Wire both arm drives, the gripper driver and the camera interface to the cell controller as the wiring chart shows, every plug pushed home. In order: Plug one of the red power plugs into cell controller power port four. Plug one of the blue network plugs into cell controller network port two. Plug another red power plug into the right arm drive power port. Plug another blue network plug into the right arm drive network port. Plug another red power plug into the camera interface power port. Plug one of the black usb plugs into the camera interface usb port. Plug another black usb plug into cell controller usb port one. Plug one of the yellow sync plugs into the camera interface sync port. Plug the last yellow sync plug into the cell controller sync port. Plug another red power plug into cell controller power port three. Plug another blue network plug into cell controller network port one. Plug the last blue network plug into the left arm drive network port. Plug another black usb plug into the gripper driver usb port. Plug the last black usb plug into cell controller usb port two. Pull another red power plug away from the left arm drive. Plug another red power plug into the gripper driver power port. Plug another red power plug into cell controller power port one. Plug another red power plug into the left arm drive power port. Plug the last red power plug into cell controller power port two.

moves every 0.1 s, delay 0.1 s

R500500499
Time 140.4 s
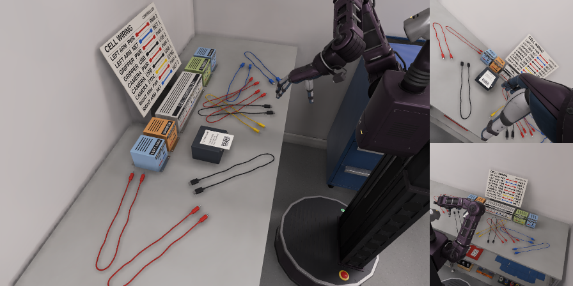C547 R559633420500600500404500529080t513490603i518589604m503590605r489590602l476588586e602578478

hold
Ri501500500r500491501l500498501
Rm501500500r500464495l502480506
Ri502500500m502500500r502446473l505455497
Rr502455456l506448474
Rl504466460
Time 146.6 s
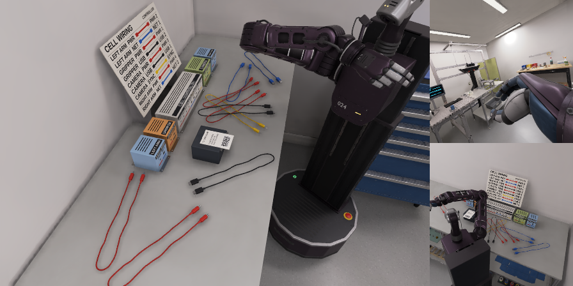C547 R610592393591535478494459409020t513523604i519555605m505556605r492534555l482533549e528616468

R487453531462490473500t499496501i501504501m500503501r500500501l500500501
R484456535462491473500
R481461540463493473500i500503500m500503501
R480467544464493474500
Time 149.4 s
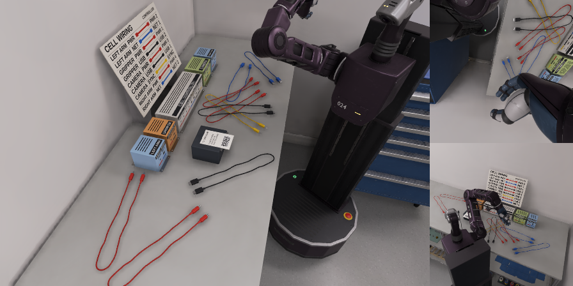C547 R593612532558531575467594486025t512521604i520558605m505558606r492534555l482533550e541598453

R501536523464478485500
R498537522465475486500
R495537520467473488500
R492537517469471489500
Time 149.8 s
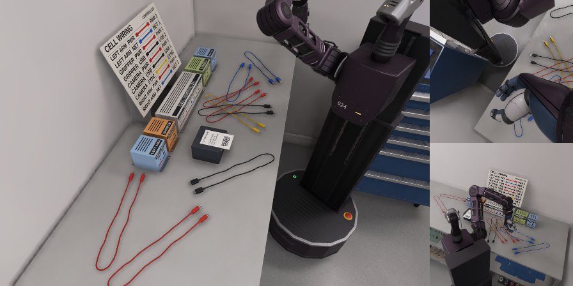C547 R592628541545556570500578438025t512521604i520558605m505558606r492534555l482533550e544588468

R488536516471469491500
R484536515472467492500
R480535513473465493500
R475535512474463493500
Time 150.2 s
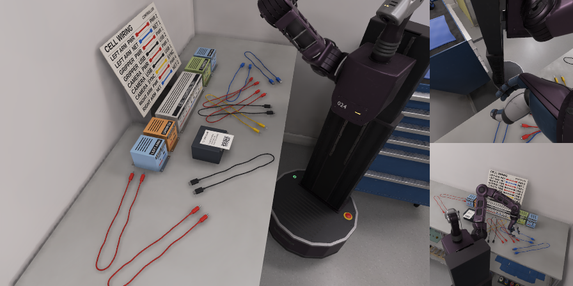C547 R586643548526577558541545421025t512521604i520558605m505558606r492534555l482533550e545585480

R472532510477463494500
R469529509480463495500
R463527507482460495500e501500510
R458525506483458495500
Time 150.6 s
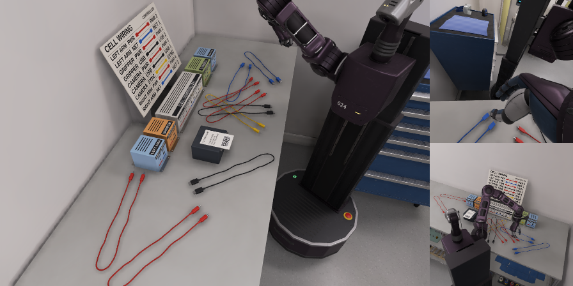C547 R573657551509591540581517443025t512521604i520558605m505558606r492534555l482533550e545586485

R455522504486458496500
R456517502489462496500
R459512499492466496500
R463509498495471496500
